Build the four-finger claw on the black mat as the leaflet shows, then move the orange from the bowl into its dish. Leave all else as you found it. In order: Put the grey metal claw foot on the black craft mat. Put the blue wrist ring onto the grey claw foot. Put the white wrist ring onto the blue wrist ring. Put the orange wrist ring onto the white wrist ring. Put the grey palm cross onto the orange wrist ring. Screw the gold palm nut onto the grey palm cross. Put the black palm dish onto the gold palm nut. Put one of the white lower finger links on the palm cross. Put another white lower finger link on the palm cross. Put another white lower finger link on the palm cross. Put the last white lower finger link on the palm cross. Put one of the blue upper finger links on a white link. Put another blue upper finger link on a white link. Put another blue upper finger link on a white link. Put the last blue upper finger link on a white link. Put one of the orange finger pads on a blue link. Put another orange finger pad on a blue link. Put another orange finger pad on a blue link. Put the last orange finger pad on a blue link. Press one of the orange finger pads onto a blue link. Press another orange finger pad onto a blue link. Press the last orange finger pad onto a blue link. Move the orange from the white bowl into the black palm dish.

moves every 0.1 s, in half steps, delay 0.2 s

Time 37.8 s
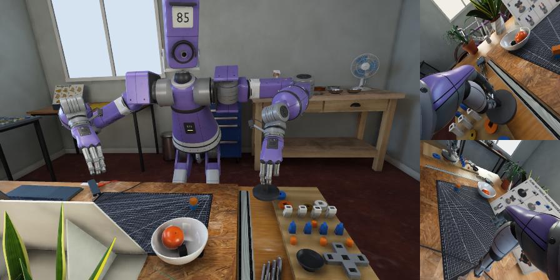C518 R398576427499600500563501422096t515488623i521606624m504606625r487607622e354560504 L537588410500600500533500594003t514462624i524440625m506447624r490457556e597527484

L398490483499514502500e471526413
L401490487499514502500e462520413
L399492490498516499500e452520410
L400494493500516500500
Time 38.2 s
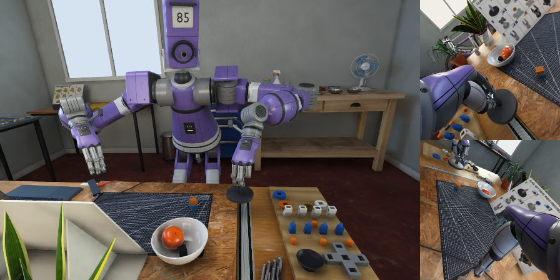C518 R398576427499600500563501422096t515488623i521606624m504606625r487607622e354560504 L515587406500600500544500590003t514462624i524440625m506447624r490457556e590533465

L399496495499514502500
L398498496499514502500t504482493
L399500499499514502500
L398504501500514500500e425516432
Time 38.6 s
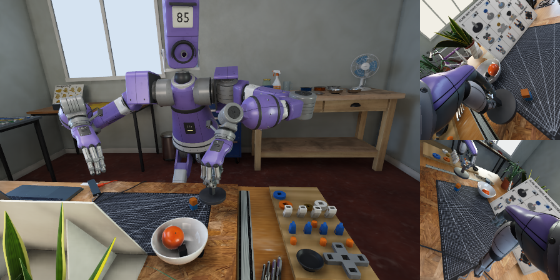C518 R398576427499600500563501422096t515488623i521606624m504606625r487607622e354560504 L493586405500600500553500585003t514462624i524440625m506447624r490457556e577539447

L401510505500514500500e423514440
L404516506499514502500e422520450
L410526507499512502500e426526461
L418534511499512502500e430526470
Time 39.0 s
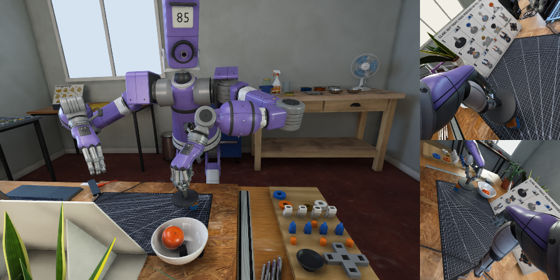C518 R398576427499600500563501422096t515488623i521606624m504606625r487607622e354560504 L471589406500600500562500578003t515462624i524440625m506447624r490457556e559543434

L434534510497510501500
L452530509500506500500
L472522506500504500500
L487514502
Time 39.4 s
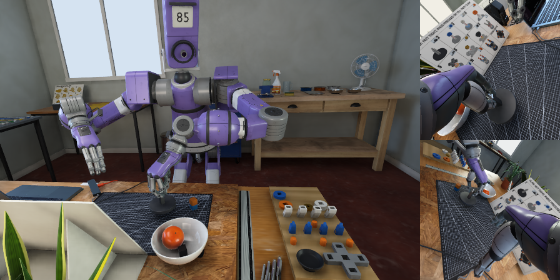C518 R398576427499600500563501422096t515488623i521606624m504606625r487607622e354560504 L455596408500600500568500573003t515462624i524440625m506447624r490457556e546549429

L497506501499500502500
hold
hold
hold
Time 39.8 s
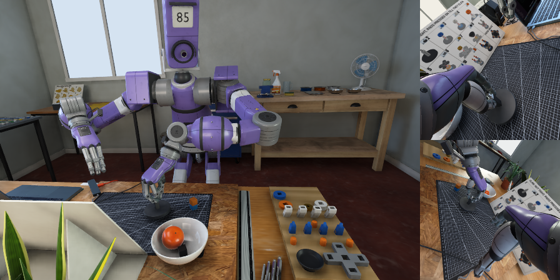C518 R398576427499600500563501422096t515488623i521606624m504606625r487607622e354560504 L452600408500600500569500572003t515462624i524440625m506447624r490457556e545551429

L502498501499500502500
L504502502498500504500
L504506502495500504500t505481493m499505498
L503506504
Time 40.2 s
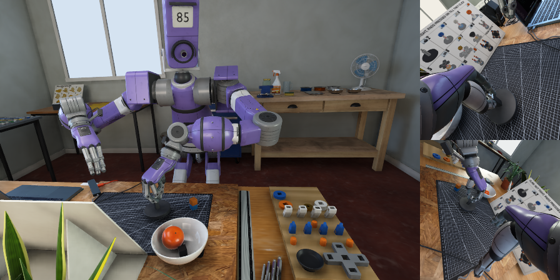C518 R398576427499600500563501422096t515488623i521606624m504606625r487607622e354560504 L452600408499600499569501572003t515462624i524440625m506447624r490457556e546551430

L501504503
L500502500499500502500
hold
hold
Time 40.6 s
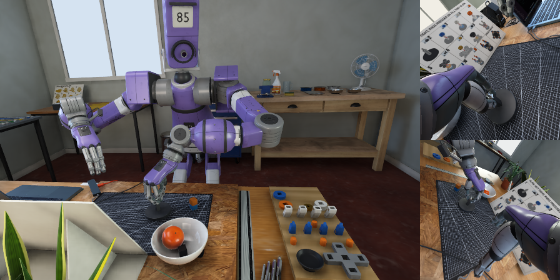C518 R398576427499600500563501422096t515488623i521606624m504606625r487607622e354560504 L452602409497600497569504572003t515462624i524440625m506448624r490457556e547553431

hold
L500500500t502491497i498507498m500501499
Lt500501500i500501500m500501500
Li500499500m500499500
Lt500501500i500498500m500498500
L501500503t500501500i500498500m500497500
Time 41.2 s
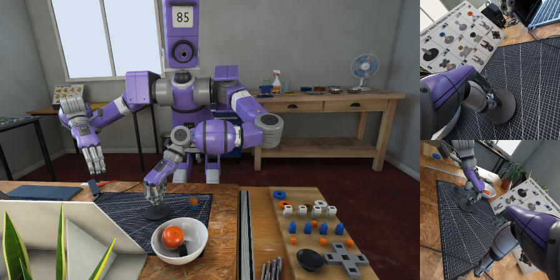C518 R398576427499600500563501422096t515488623i521606624m504606625r487607622e354560504 L452602409496600497569505572006t515464624i525438626m506447624r490457556e547553431

Lt500502500i500497500m500497500
Lt500509500i500493500m500487501r500501504
Lt500514500i499488499m500478500r500501505
Lt500517500i499484499m500472499r500501505
Lt500518500i499483500m501480500r500501505
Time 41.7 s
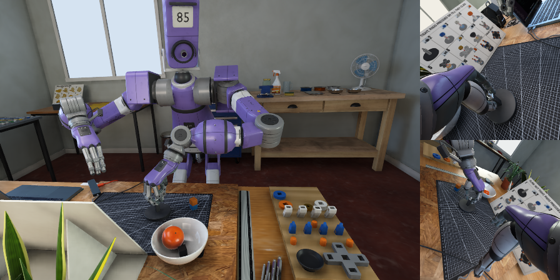C518 R398576427499600500563501422096t515488623i521606624m504606625r487607622e354560504 L452602409496600497569505572018t515469624i525433626m506439625r490458558e547553431

Li500490500m501491501r500501505
Li500497500r500501504
hold
Lm500501500
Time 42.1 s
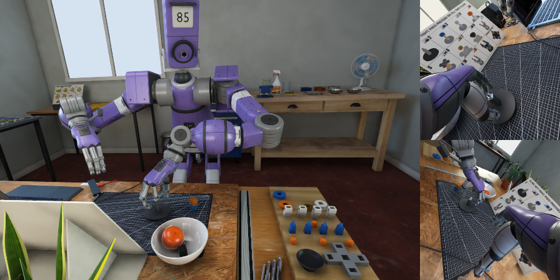C518 R398576427499600500563501422096t515488623i521606624m504606625r487607622e354560504 L452602409497600497569505572058t515488624i524415625m506415625r490459564e547553431

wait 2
L500498500
L500496500
L501486498
L505474498
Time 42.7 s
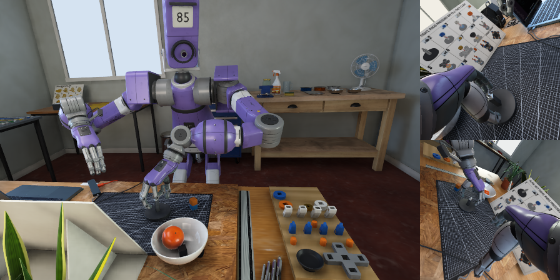C518 R398576427499600500563501422096t515488623i521606624m504606625r487607622e354560504 L452602409497600497569505572058t515490624i524416625m506416625r490460565e547553431

L516464499
L531458501
L554462501501500498500e550464513
L576472501
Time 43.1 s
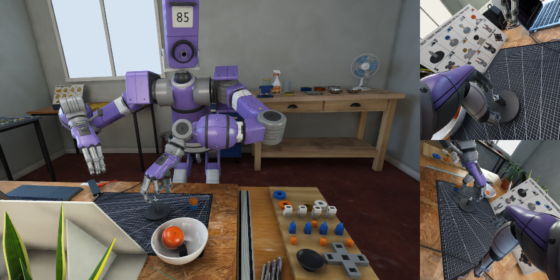C518 R398576427499600500563500422096t515488623i521606624m504606625r487607622e354560504 L456594409496600497569505572058t515490624i524416625m506416625r490460565e551549431

L593480503501502498500
L601492505
L605500507
L605504510503500499500
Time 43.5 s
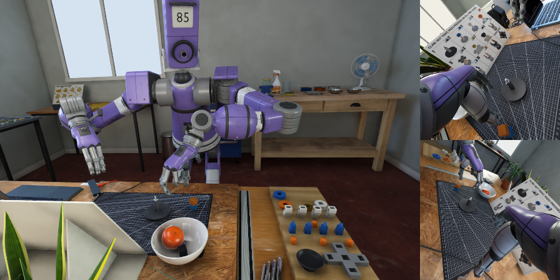C518 R398576427500600500563500422096t515488623i521606624m504606625r487607622e354561504 L473590409497600497569504572058t515490624i524416625m506416625r490460565e564544436

L604504512503502499500e575468585
L604506513e566466589
L605510514501500498500e558464591
L603512518
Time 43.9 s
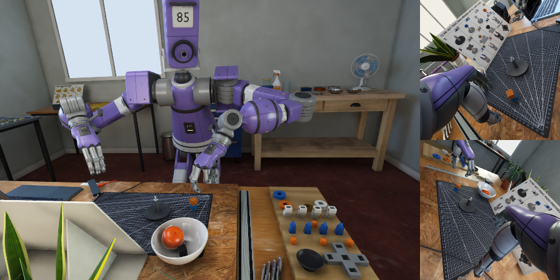C518 R398576427500600500563500422096t515488623i521606624m504606625r487607622e354560504 L499591411498600498570503571058t515490624i524416625m506416625r490460565e586536459

L603512520503502499500
L602516521504502497500
L603518522
L600518525
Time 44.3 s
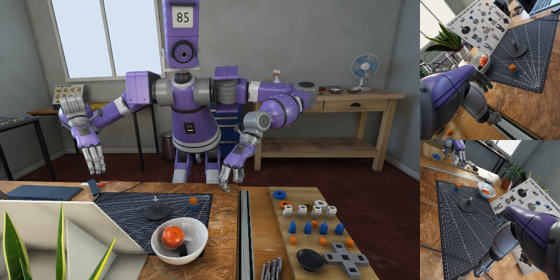C518 R398576427500600500563500422096t515488623i521606624m504606625r487607622e354561504 L522594415499600499571502571058t515490624i524416625m506416625r490460565e595530479

L599520527
L601524528501502498500
L596524528
L583520527
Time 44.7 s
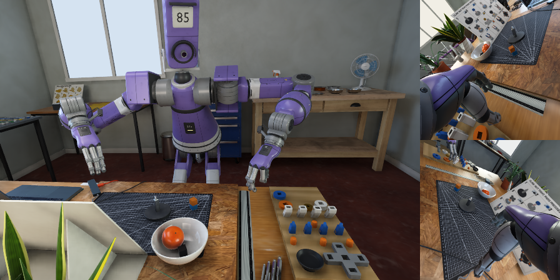C518 R398576427500600500563500422096t515488623i521606624m504606625r487607622e354561504 L543598421499600499571501571058t515490624i524416625m506416625r490460565e598523496

L563516522
L542512515501502498500e499502520
L523508508
L510504503501500498500
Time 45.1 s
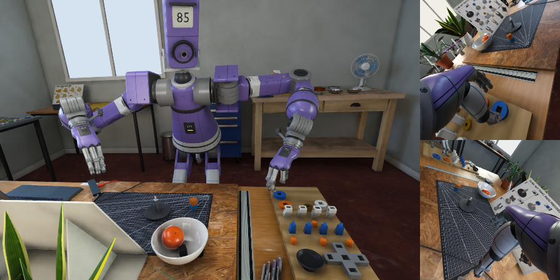C518 R398576427499600500563500422096t515488623i521606624m504606625r487607622e354561504 L558602425499600499571501570058t515490624i524416625m506416625r490460565e598521503

hold
hold
hold
hold
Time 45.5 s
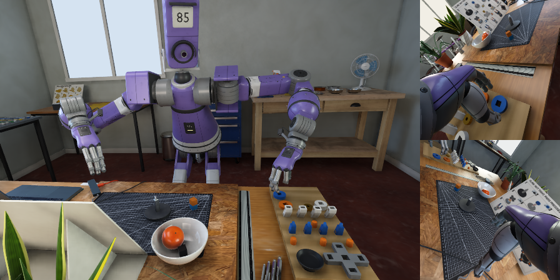C518 R398576427499600500563501422096t515488623i521606624m504606625r487607622e354561504 L559602426500600500571500570058t515490624i524416625m506416625r490460565e598521504

L498504499
L498512499
L498522499
L498530499502500501500
L498532499
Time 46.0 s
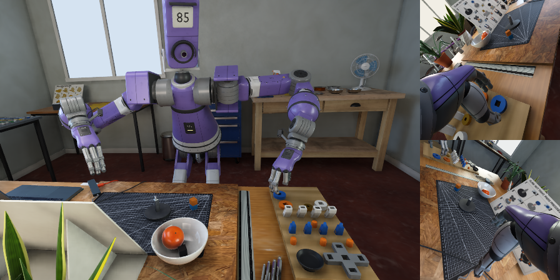C518 R398576427499600500563501422096t515488623i521606624m504606625r487607622e354561504 L559605425500600500571500570058t515490624i524416625m506416625r490460565e598522502

L500528500
L500518500
L500510500
hold
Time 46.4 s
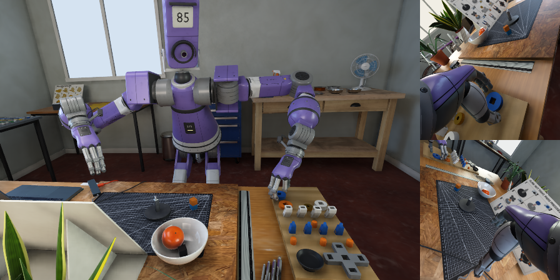C518 R398576427499600500563501422096t515488623i521606624m504606625r487607622e354561504 L558611425500600501571500570058t515490624i524416625m506416625r490460565e598523499

hold
Lt500497500i500503500m500503500
Lt500495500i500505500m500505500
Lt500495500i500505500
Lt500496500i500505500m500505500
Lt500496500i500505500m500505500
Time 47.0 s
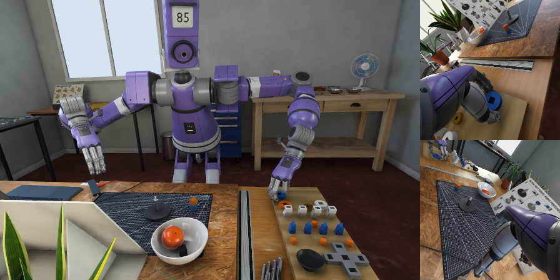C518 R398576427499600500563501422096t515488623i521606624m504606625r487607622e354561504 L558611425500600500571500570050t515486624i524421625m506420625r490460565e598523499

Lt500496500i500505500m500505500
Lt500496500i500505500m500505500
Lt500496500i500505500m500505500
Lt500501500i500505500m500505500
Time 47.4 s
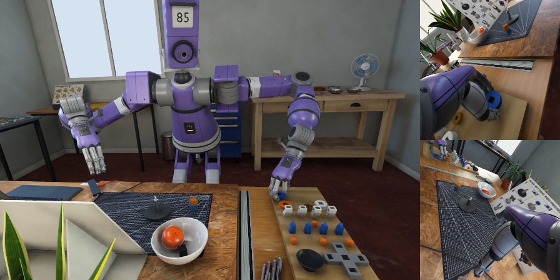C518 R398576427499600500563501422096t515488623i521606624m504606625r487607622e354561504 L558611425500600500571500570041t515482624i524426625m506425625r490460565e598523499

Lt500497500i500501500m500501500
Lt501492498i500502499m500501499r500500499
Lt501486498i499503499m500503499r500500497
hold
L500496500i499506499m500506498r500500497
L498490499r500500497
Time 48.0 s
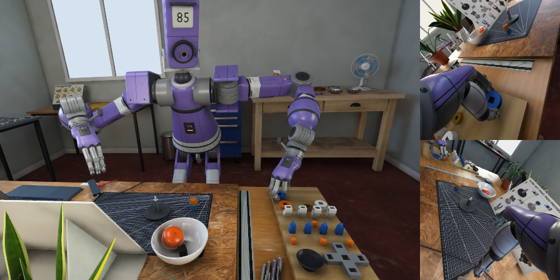C518 R398576427499600500563501422096t515488623i521606624m504606625r487607622e354561504 L559611425500600501571500570038t515480624i524427625m507427625r490459564e598523499

L490480497500502500500
L477472497500506500500r500499497
L458468494500512500500
L438464488500516500500r500499497
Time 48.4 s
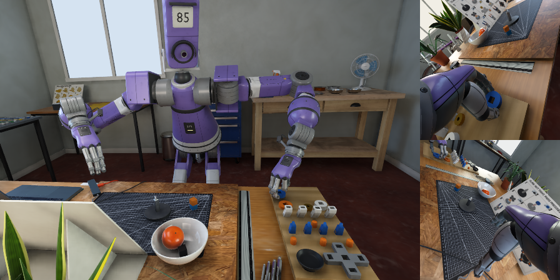C518 R398576427499600500563501422096t515488623i521606624m504606625r487607622e354561504 L557608425500600501572500569038t515481624i524428625m507427625r490459560e598522500

L418466484500520500500
L406472485500522500500
L403476483499524502500r500499499
L400476484499526502500
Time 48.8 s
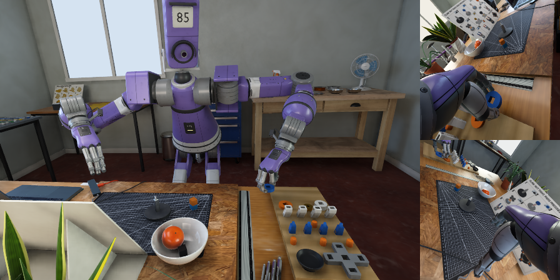C518 R398576427499600500563501422096t515488623i521606624m504606625r487607622e354560504 L542601423500600500581500559038t515481624i524428625m507428625r490458557e598525492

L398478483500526500500
L399480481500524500500
L398482483499524502500e468524409
L400484484499524502500e460516407
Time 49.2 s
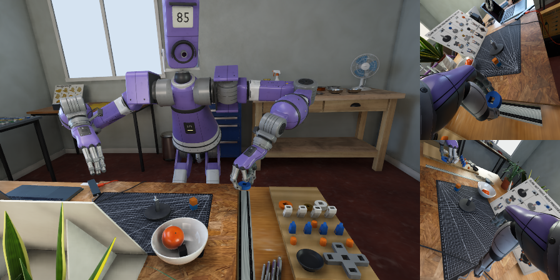C518 R398576427499600500563501422096t515488623i521606624m504606625r487607622e354560504 L520596419500600500591500542037t515480624i524428625m507428625r490457556e594532475

L401486482500524500500
L398488483502526501500
L397488482499526502500
L401490482499524502500
